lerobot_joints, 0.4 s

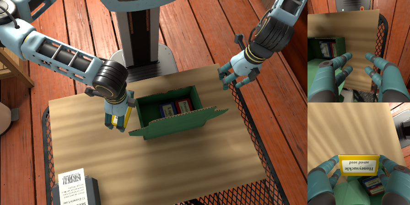R joints 108 41 -108 99 -78 82 83, 486 -167 853, 0 -1 -100, -88 47 -1, 84, tips 19 -49 131, 19 51 131, -19 51 131, -19 -50 131. L joints 125 49 -124 102 -61 73 132, 476 197 892, -1 -17 -98, 0 99 -17, 28, tips 18 22 131, 19 -23 131, -19 -23 131, -19 22 131. Torso joints 564. Base. Camera 773 -133 1560, -39 10 -92, 24 97 0
{"right_j1.pos": 107.7, "right_j2.pos": 41.1, "right_j3.pos": -108.4, "right_j4.pos": 98.9, "right_j5.pos": -78.5, "right_j6.pos": 82.0, "right_j7.pos": 82.8, "right_grip.pos": 75, "right_thumb_x.pos": 18.6, "right_thumb_y.pos": -49.4, "right_thumb_z.pos": 130.5, "right_index_x.pos": 18.6, "right_index_y.pos": 51.0, "right_index_z.pos": 130.7, "right_middle_x.pos": -18.6, "right_middle_y.pos": 50.7, "right_middle_z.pos": 130.7, "right_ring_x.pos": -18.6, "right_ring_y.pos": -49.8, "right_ring_z.pos": 130.9, "left_j1.pos": 125.1, "left_j2.pos": 48.8, "left_j3.pos": -124.1, "left_j4.pos": 101.8, "left_j5.pos": -61.5, "left_j6.pos": 73.3, "left_j7.pos": 132.3, "left_grip.pos": 25, "left_thumb_x.pos": 18.3, "left_thumb_y.pos": 22.0, "left_thumb_z.pos": 130.6, "left_index_x.pos": 18.6, "left_index_y.pos": -22.6, "left_index_z.pos": 131.2, "left_middle_x.pos": -18.6, "left_middle_y.pos": -22.6, "left_middle_z.pos": 131.3, "left_ring_x.pos": -18.6, "left_ring_y.pos": 22.4, "left_ring_z.pos": 130.5, "t1.pos": 564.5, "forward.pos": 0.0, "left.pos": 0.0, "turn_left.pos": 0.0}

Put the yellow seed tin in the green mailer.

{"right_j1.pos": 102.9, "right_j2.pos": 24.0, "right_j3.pos": -104.3, "right_j4.pos": 89.7, "right_j5.pos": -78.1, "right_j6.pos": 81.3, "right_j7.pos": 63.6, "right_grip.pos": 62, "right_thumb_x.pos": 18.6, "right_thumb_y.pos": -33.6, "right_thumb_z.pos": 130.6, "right_index_x.pos": 18.6, "right_index_y.pos": 26.3, "right_index_z.pos": 130.6, "right_middle_x.pos": -18.6, "right_middle_y.pos": 26.7, "right_middle_z.pos": 130.5, "right_ring_x.pos": -18.6, "right_ring_y.pos": -27.2, "right_ring_z.pos": 130.7, "left_j1.pos": 125.2, "left_j2.pos": 48.9, "left_j3.pos": -124.1, "left_j4.pos": 101.9, "left_j5.pos": -61.5, "left_j6.pos": 73.3, "left_j7.pos": 132.4, "left_grip.pos": 26, "left_thumb_x.pos": 18.3, "left_thumb_y.pos": 22.5, "left_thumb_z.pos": 130.6, "left_index_x.pos": 18.6, "left_index_y.pos": -22.3, "left_index_z.pos": 132.0, "left_middle_x.pos": -18.6, "left_middle_y.pos": -23.3, "left_middle_z.pos": 131.1, "left_ring_x.pos": -18.6, "left_ring_y.pos": 22.8, "left_ring_z.pos": 130.6, "t1.pos": 564.5, "forward.pos": -0.1, "left.pos": -0.2, "turn_left.pos": 0.0}
